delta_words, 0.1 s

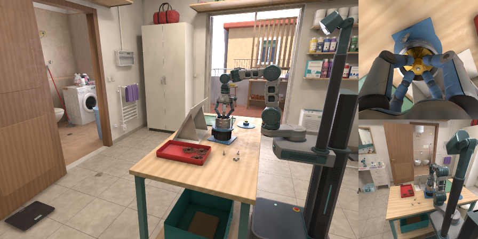R 315 397 1383, 0 100 0, -98 0 20, 33, tips 0 -26 157, 26 0 157, 0 26 157, -25 0 157. Base. Camera 585, 0 29 96, 100 1 0

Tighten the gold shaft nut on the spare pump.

R up 1 ccw 30 open 1t500500500i500500500m500500500r499500499 B500500500
